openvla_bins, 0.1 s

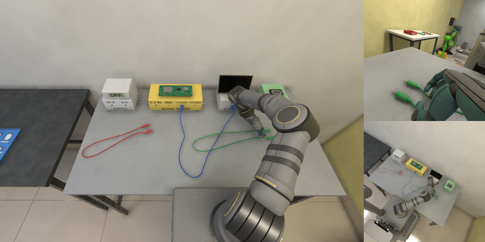R 369 42 809, 55 40 74, 20 80 -57, 13, tips 14 22 91, 14 57 92, 5 37 62. Base. Head 0 54. Camera 706, 0 -59 -81

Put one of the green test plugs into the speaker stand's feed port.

128 128 128 128 128 128 40 128 128 128 128 128 128 128 128 128 128 128 128 128 128
